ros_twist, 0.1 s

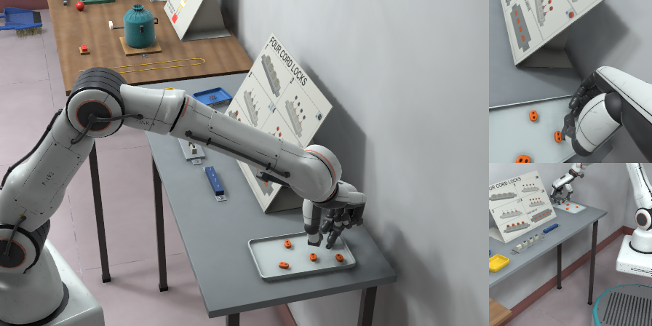R 641 -262 29, 0 0 -100, 90 43 0, 13, tips 24 48 155, 25 85 157, 5 81 178, -14 57 94, -30 55 84. Base. Camera -268 -1226 1077, 49 68 -55, 82 -58 1

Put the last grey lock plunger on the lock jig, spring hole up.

twist: {linear: {x: 0.000, y: 0.000, z: 0.000}, angular: {x: 0.00, y: 0.00, z: 0.00}}
gripper: {position: 0.014}
thumb: {thumb_x: 0.000, thumb_y: 0.000, thumb_z: 0.000}
index: {index_x: 0.000, index_y: 0.000, index_z: 0.000}
middle: {middle_x: 0.005, middle_y: 0.017, middle_z: -0.015}
ring: {ring_x: 0.000, ring_y: 0.000, ring_z: 0.000}
little: {little_x: 0.000, little_y: 0.000, little_z: 0.000}
cmd_vel: {linear: {x: 0.000, y: 0.000}, angular: {z: 0.00}}
